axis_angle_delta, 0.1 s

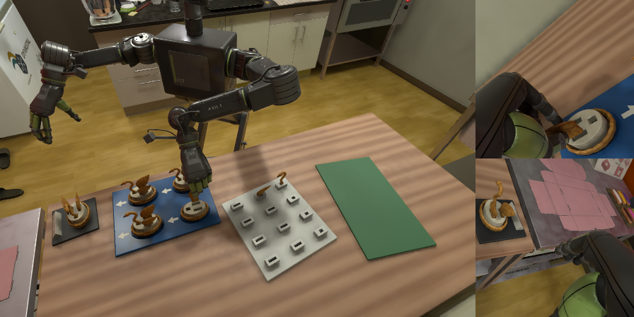R 493 -269 197, 1 0 -100, 100 -8 1, 96, tips 15 -12 123, 21 106 124, 4 106 125, -13 107 122, -28 104 102. L 526 195 101, 11 8 -99, -77 -62 -14, 0, tips 15 -35 124, 16 -57 126, 7 -44 67, -10 -41 60, -22 -40 54. Base. Camera 912 444 728, -65 -19 -73, -30 95 2

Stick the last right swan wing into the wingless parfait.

right position: 0.0 0.0 0.0
left position: 0.1 0.2 -0.6; rotation: -0.36 0.12 0.93 1.8; gripper: 0.0; thumb: 0.1 -0.4 -0.1; index: 0.1 0.5 -0.1; middle: 0.0 0.0 -0.1; ring: 0.0 0.0 0.0; little: 0.0 0.0 0.0
base: 0.0 0.0 0.0
